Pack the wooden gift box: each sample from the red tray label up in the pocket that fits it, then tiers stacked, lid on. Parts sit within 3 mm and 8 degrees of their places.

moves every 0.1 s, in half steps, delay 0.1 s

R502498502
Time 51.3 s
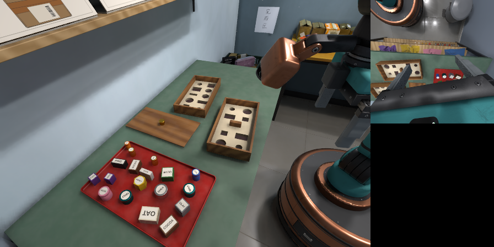C541 R572566316500600500480500402110

E505510
E516535
E532569
E547600
E555617
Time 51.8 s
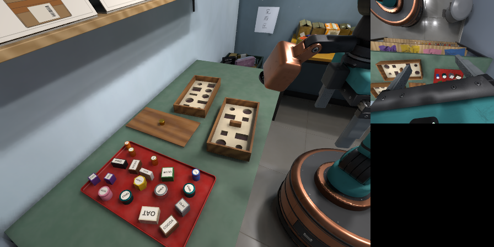C541 R572566316500600500480500402110

E555616
E545596
E529562
hold
hold
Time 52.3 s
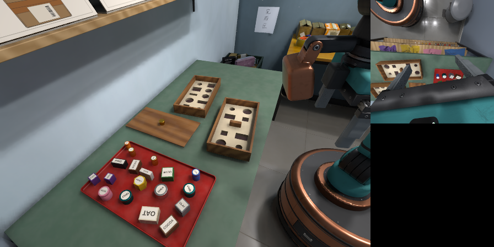C541 R572566316500600500480500402110

hold
hold
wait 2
B501501500
B505506500
B513515500
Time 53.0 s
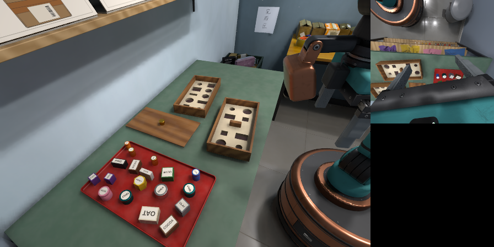C541 R571566316500600500480500402110

B522526500
B530536500
B537543500
B541548501
B542550501
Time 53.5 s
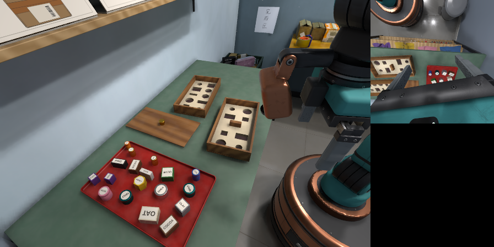C541 R552566301500600500480500402110

B541548500
B537544500
B531537500
B523528500
B514516500
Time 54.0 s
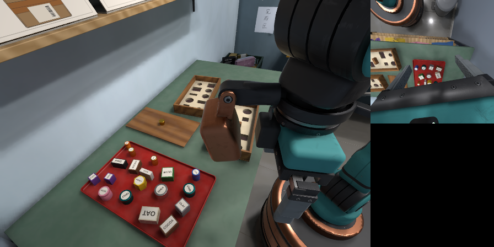C541 R531567284500600500480500402110

hold
hold
hold
hold
R489506508500500500460
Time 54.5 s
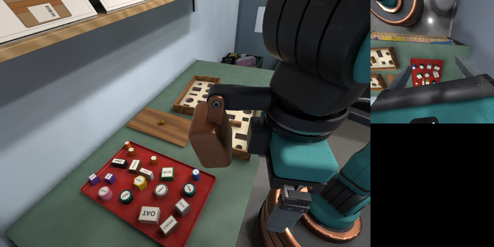C541 R530566283500600500480500402110

R477514519500500500460
R454528536500500500460
R436542546500500500474
R420554557
R413562561
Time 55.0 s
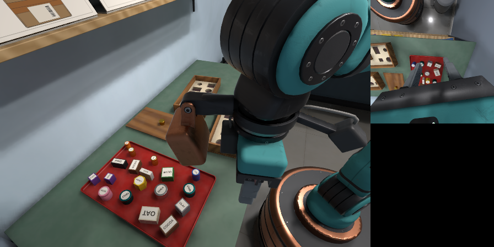C541 R519573290501600500480500402054

R411566565
R410570566
R411572565
R411576563
R413578561
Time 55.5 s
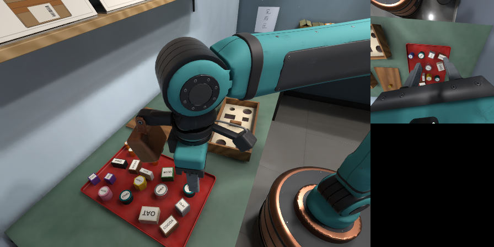C541 R498590304501600500480500402054

R415582561
R420586558
R424590555
R429596550
R436602546
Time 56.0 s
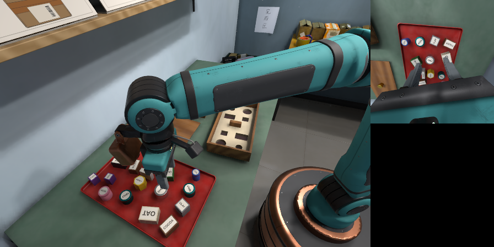C541 R480609317501600500480500402054

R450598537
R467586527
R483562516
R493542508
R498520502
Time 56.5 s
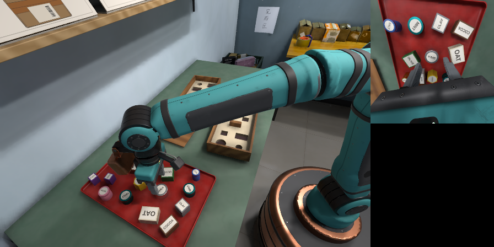C541 R472627322500600500480500402054

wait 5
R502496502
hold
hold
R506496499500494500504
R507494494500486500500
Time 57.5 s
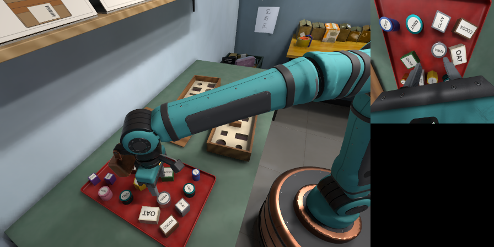C541 R472629322500600500480500402054

R508494490500474500500
R508496486500464500500
R508498485498458500500
R509498485498456500500
R510496486500456500500
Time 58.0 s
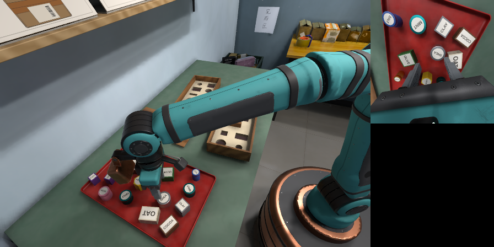C541 R473628319500600500503500400058

R511496487500458500500
R510496485500466502500
R509500486500476502500
R507516489500486500500
R506534495
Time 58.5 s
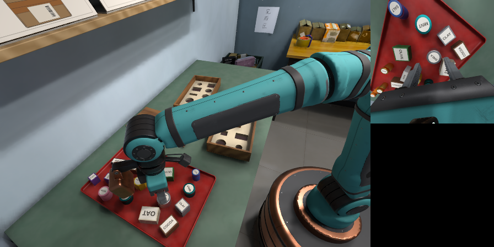C541 R475629316500600500530500405058

R502548501
R502548501
R502536501
R504524501
hold
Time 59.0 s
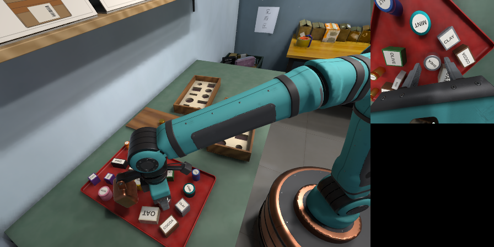C541 R475638315501600500531500405058

R501502503
hold
R502498501499500502460
R502498501499500502460
R502496501500500500460
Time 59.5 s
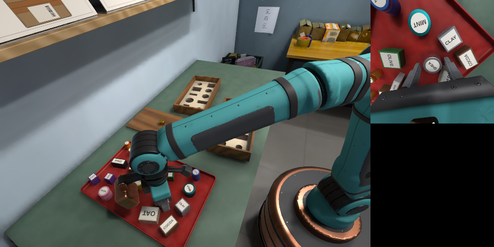C541 R475639316500600500531500405043

R502496501500500500490
R502490501500500500490
R504478501500500500490
R502456501
R501428503
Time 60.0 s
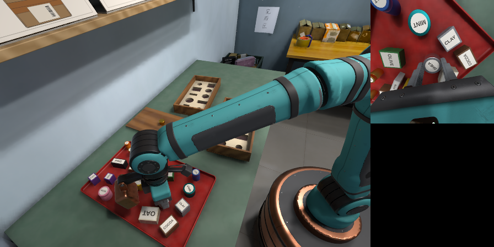C541 R475638315500600500531500405042

R504412514
R508406534
R514418566500502500500
R517434596500504500500
R522456621
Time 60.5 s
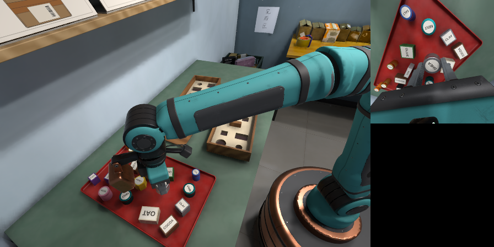C541 R476620322500600500531500405042

R524472631500504500500
R525486635500504500500
R526494635500506500500
R524498636502506501500
R526498636502506501500
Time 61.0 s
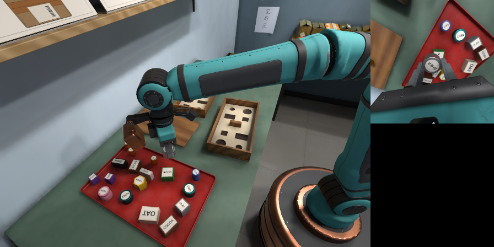C541 R481615351500600499527499404042

R525498635502506501500
R526498635502506501500
R525498636502506499500
R524498636502506499500
R524498635
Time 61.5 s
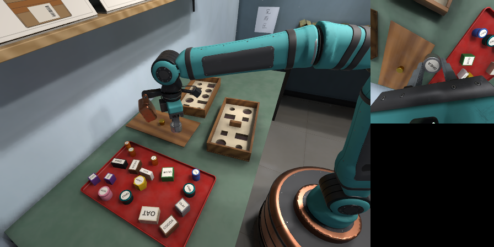C541 R486615381500600499523500403042

R525498635500506500500
R526498635500506500500
R524498636502506500500
R522498635502504500500
R523498635502504500500
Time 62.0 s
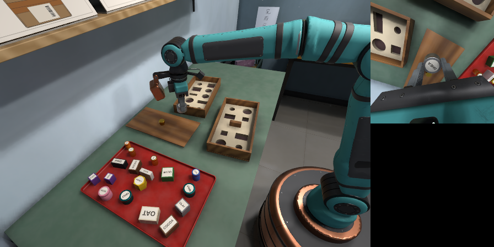C541 R491615411500600499518499402042

R524498635502506500500
R525500634
R523506628502504498500
R521516613
R516524592
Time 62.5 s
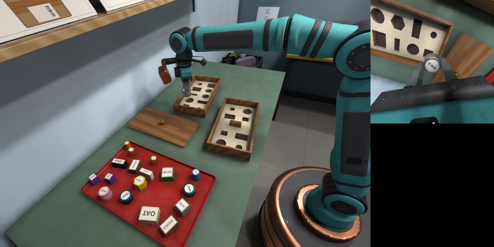C541 R496616441500600499515499401042

R512530567
R508530544
R505528523
R505522509
R504518503
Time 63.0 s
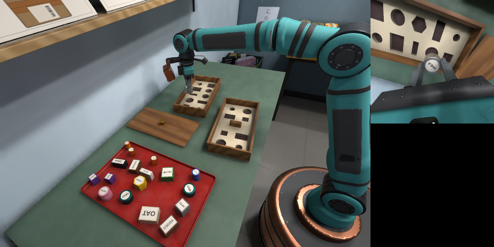C541 R498623453500600500515500401042

R502510500
R500504498
hold
hold
hold
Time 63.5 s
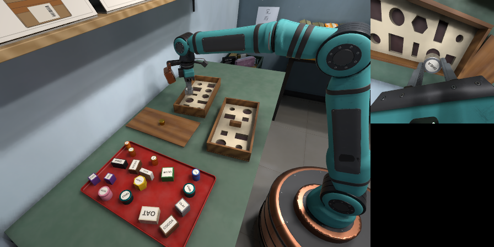C541 R498625454500600500515500401042

hold
hold
hold
R501496496
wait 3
R503518496
R503538496
R501550496
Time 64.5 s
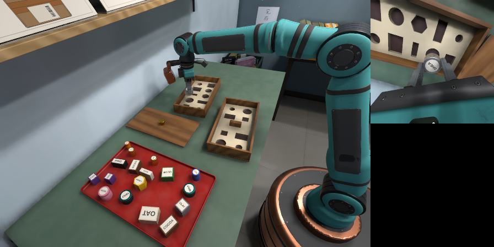C541 R498627453500600500515500401042

R500544498
R500530498
R502518498
R503510496
R503506496
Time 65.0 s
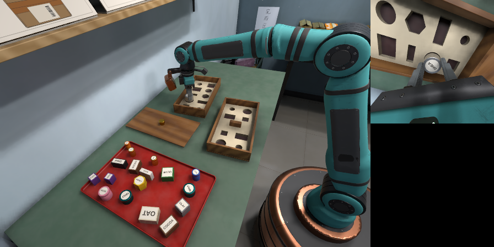C541 R498635453500600500515500401042

R502504498
hold
hold
R500496498
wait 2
R500502498
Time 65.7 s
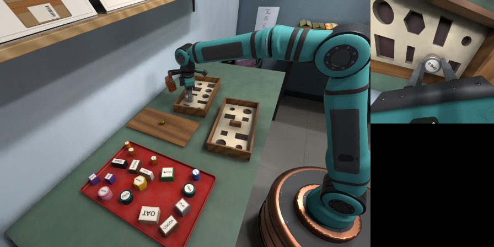C541 R498637453500600500515500401042

R502508498
R502508498
R502504498500500500510
R501500496500500500509
R501498496
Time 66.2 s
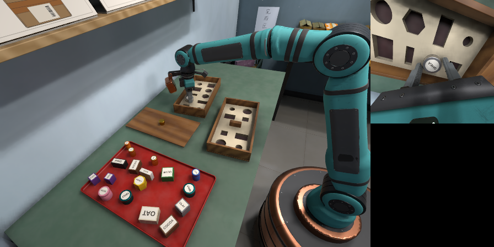C541 R498638453500600500515500401052

R500486498
R502470498
R502446498
R501428494
R487420478500502500500
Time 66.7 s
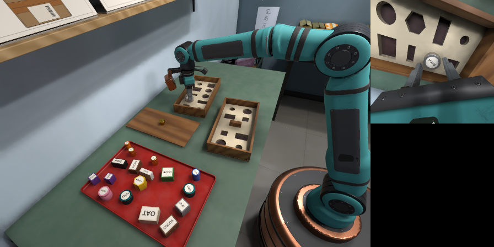C541 R498631453500600500515500401051

R470424455500504500500
R450440426500506500500
R437458404500510500487
R427478392500512500500
R424490387500512500500
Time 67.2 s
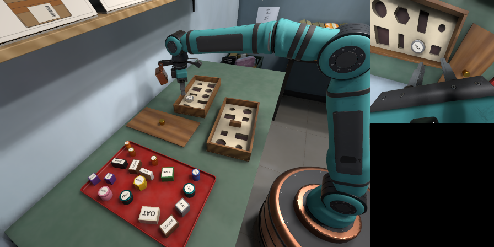C541 R487619437501600500509500400038

R424496387500514502500
R424496386500514502500
R424496386500514502500
R423496386500514500500
R423498387498516500500
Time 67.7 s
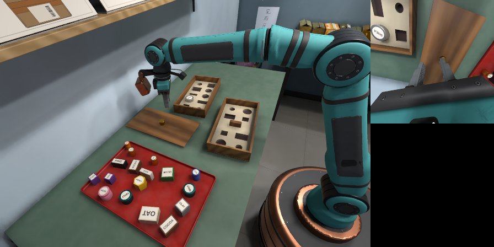C541 R470619413500600501499501400038

R423498387498516500500
R424498387498516502500
R424496387500514502500
R424496386500514502500
R423496388500514500500
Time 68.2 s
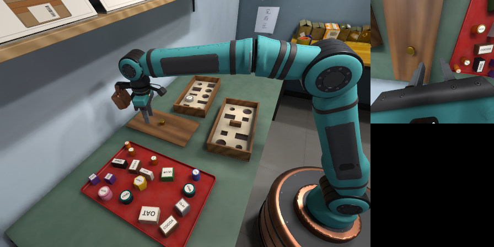C541 R453619388500600500487500401038

R425498387498514500500
R424500388498512500500
R425508389498510500500
R428516392500508500500
R437530407
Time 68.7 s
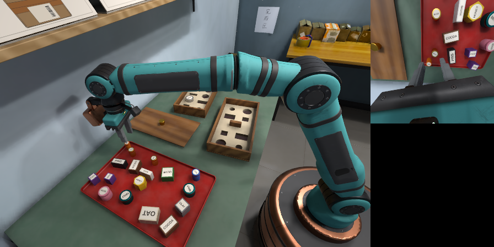C541 R436620363501600500478500402038

R451538427
R471538455499502502500
R486532477
R498518492
hold
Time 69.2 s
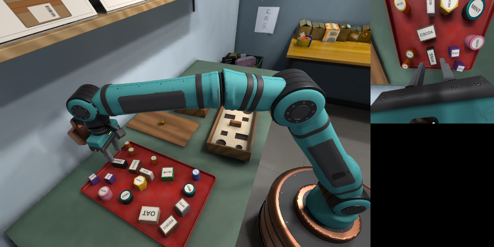C541 R428628353500600500476500403038

hold
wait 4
R501496504
hold
hold
R502498501
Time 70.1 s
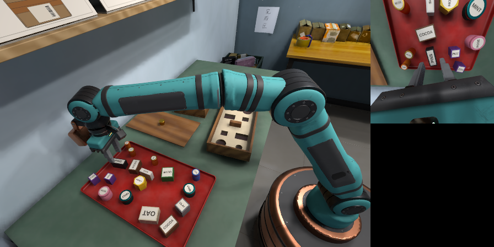C541 R428628353500600500476500403038

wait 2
R502516501
R502536501
R502552501
R502550501
R504538501
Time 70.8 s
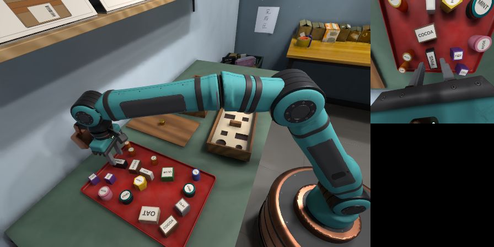C541 R428635353500600500476500403038

R504524501
hold
hold
hold
R500498500500500500462
hold
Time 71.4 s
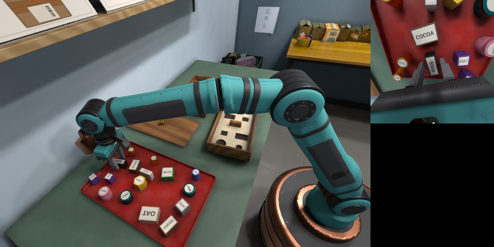C541 R429639353500600500476500403038

hold
R502496501
R502490501
R502478501
R502454501
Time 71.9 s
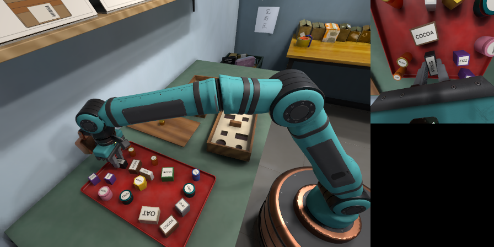C541 R428639353500600500476500403022

R502428501
R511412510
R525408525
R547420548500502500500
R567434572
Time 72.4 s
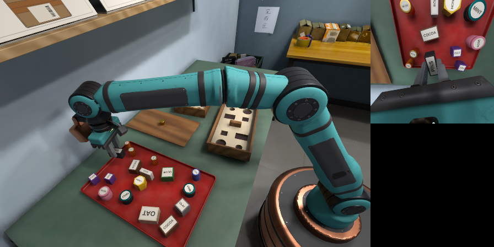C541 R432622357500600500476500403022

R584454589500504500500
R590470597500504500500
R594484600500506500500
R595494601
R596496600502504499500
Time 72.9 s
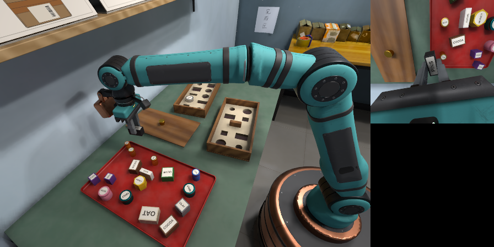C541 R451616377500600499473499404022

R595496600502504499500
R595496600502506499500
R594498600
R593498599500506500500
R594496598
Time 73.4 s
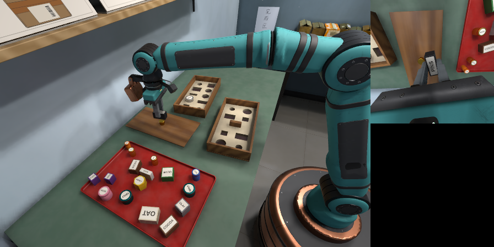C541 R471616400499600500470499405022

R595496600501506497500
R594496599501506497500
R595498599
R594498598502504499500
R593498598502504499500
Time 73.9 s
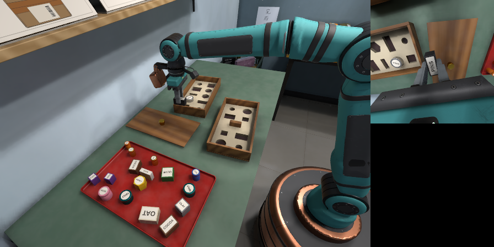C541 R492616422500600499466499406022

R593498598
R588506593500504500500
R581514583
R566522567
R550528549
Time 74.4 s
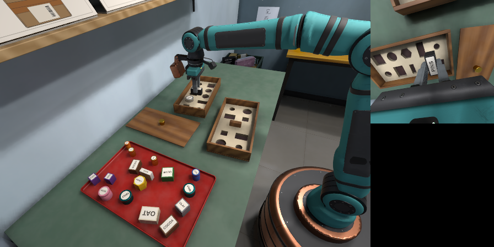C541 R511618442500600499463499407022

R532530532
R518528519502500499500
R509522507
R504518500
hold
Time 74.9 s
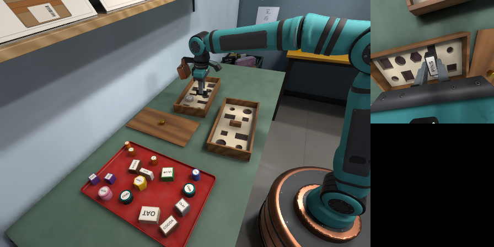C541 R515625447500600500463500407022

R501504497
hold
hold
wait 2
R500496496
hold
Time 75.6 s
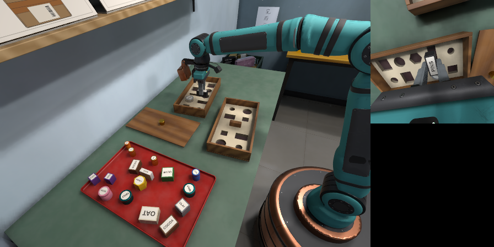C541 R515626447500600500463500407022

hold
hold
R501518497
R501538497
R501550497
R501544497
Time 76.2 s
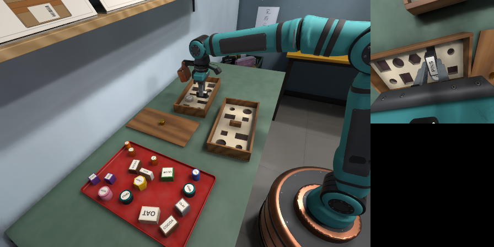C541 R515630447500600500463500407022

R503528497
R503518497
R501510497
R501508497
hold
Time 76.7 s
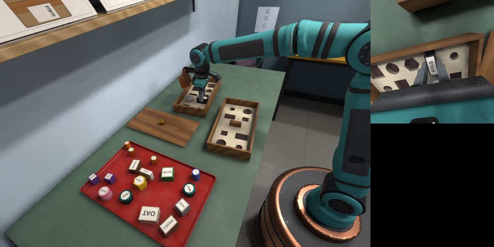C541 R515636446500600500463500407022

hold
hold
R501504497
R502508499
R502510499
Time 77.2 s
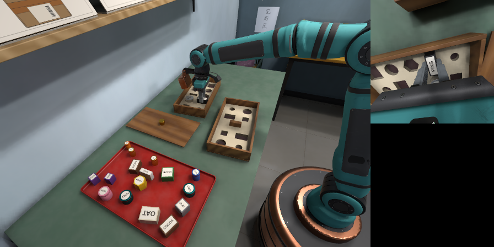C541 R515637446500600500463500407022

R502506499500500500510
R501502497500500500509
hold
hold
R501494497
R501484497
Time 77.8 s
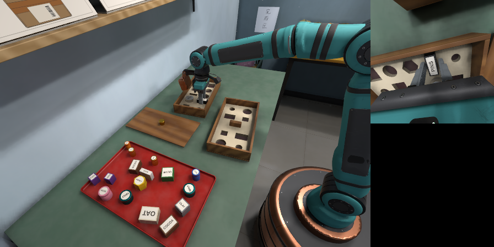C541 R515639446500600500463500407031

R501470497
R501446497
R499428496
R489418478
R478424455
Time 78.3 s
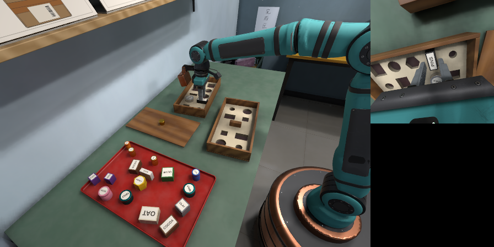C541 R515629446500600500463500407031

R461440423500502500500
R447458403500504500507
R439478389
R435490384500504500500
R437496383
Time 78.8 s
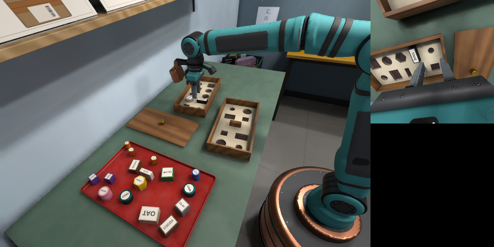C541 R504619428500600500462500408038

R437496381500504500500
R437496383498504501500
R436496382498504501500
R436498384498504501500
R437500384498504501500
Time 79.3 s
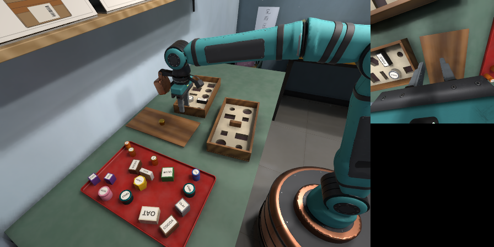C541 R490619402501600500459500409038

R436500384499504503500
R437498383499504503500
R437496384501504502500
R436500384500504500500
R436508386
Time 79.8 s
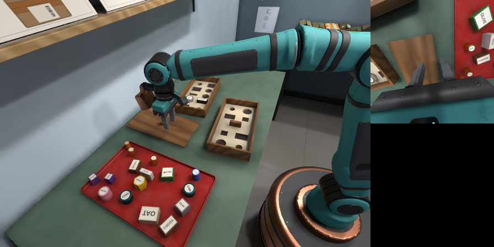C541 R476619377500600501456501410038

R439516390498502501500
R448530405498502501500
R461538426
R477540454
R490532476
